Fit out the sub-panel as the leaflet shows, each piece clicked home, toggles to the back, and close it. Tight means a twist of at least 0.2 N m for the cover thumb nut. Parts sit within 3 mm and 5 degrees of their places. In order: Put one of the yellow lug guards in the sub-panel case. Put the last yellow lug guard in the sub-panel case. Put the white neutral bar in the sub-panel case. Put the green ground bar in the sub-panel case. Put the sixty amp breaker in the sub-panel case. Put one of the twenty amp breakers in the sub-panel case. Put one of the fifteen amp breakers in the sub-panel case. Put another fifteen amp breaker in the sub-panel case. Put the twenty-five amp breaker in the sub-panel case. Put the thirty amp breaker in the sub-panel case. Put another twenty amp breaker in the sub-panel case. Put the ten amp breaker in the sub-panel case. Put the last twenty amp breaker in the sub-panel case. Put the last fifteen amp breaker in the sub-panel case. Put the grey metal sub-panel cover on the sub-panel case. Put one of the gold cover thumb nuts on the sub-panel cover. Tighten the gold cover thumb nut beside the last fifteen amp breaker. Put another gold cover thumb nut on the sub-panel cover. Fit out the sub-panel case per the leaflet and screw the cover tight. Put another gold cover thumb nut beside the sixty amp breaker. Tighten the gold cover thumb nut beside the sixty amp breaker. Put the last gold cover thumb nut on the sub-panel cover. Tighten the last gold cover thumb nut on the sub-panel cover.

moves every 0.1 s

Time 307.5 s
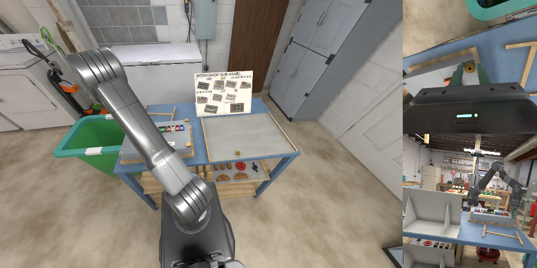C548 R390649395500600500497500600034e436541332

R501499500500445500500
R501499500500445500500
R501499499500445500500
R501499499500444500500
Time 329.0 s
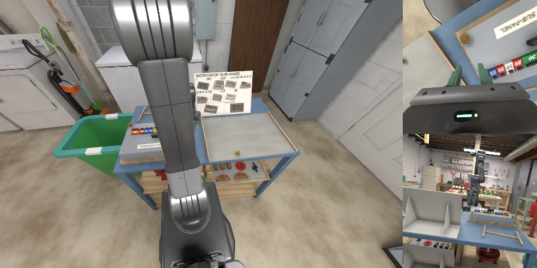C548 R489638372499600500402499522038e486514307

R562500485500488499500
R562500485500488499500
R562499485500487499500
R562499485500487499500
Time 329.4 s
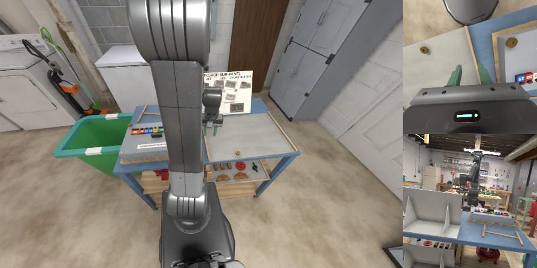C548 R516638366499600500400499502038e494513305

R562499486500488499500
R561500486500488499500
R559500486499488499500
R550504488499490499500
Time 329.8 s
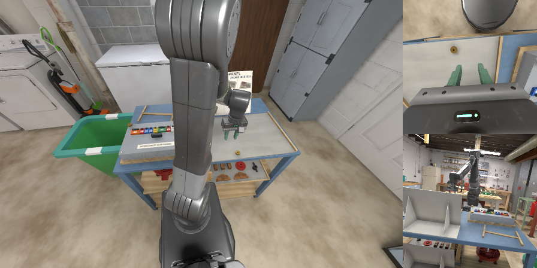C548 R542638360499600500401499484038e503514307

R538509491500492498500
R524518495500495498500
R512526498
R504531500
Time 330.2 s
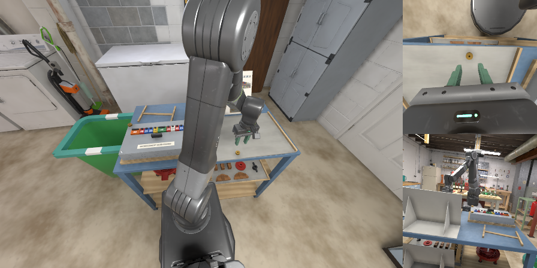C548 R554646357500600500403500476038e510517314

R500531500
R499527500
R499522499
R499513499
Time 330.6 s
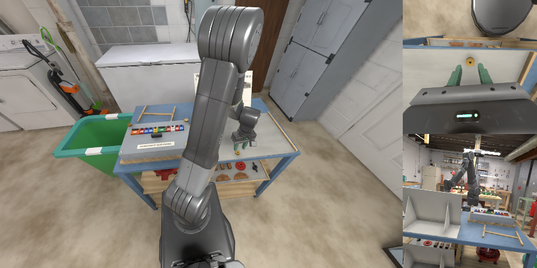C548 R554658357500600500403500476038e516522323

hold
hold
hold
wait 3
R498500500
